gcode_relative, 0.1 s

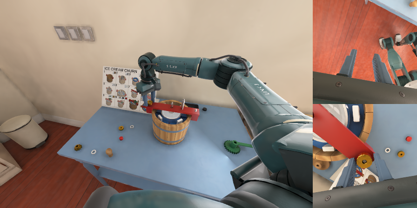R 548 -180 202, 0 0 -100, -33 94 0, 37. L 387 331 330, 0 0 -100, -44 -90 0, 34. Base. Head -23 39. Camera 108 -33 561, 72 -30 -63, -39 -92 0

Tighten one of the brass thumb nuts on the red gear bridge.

T1 G91 G1 X0.0 Y0.1 Z0.0 A-0.2 B0.1 C12.6 S36.9
